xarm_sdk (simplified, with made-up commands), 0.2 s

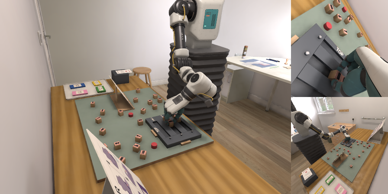R 462 -385 51, -26 -4 -96, 16 -99 0, 9, tips 16 30 124, 16 63 125, 7 45 63, -10 43 56, -22 42 51. Base. Camera 1138 -700 534, -86 25 -44, 27 96 2
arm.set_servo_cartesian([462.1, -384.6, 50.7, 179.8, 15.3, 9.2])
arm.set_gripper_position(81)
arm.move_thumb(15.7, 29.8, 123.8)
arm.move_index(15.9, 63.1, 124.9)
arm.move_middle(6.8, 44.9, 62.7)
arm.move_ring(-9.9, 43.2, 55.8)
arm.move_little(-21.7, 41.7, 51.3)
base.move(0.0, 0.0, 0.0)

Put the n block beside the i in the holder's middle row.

arm.set_servo_cartesian([462.4, -384.6, 49.3, 179.8, 15.3, 9.2])
arm.set_gripper_position(90)
arm.move_thumb(15.7, 27.8, 123.8)
arm.move_index(15.9, 65.1, 124.9)
arm.move_middle(6.8, 44.4, 63.4)
arm.move_ring(-10.3, 42.6, 56.0)
arm.move_little(-21.2, 41.3, 51.7)
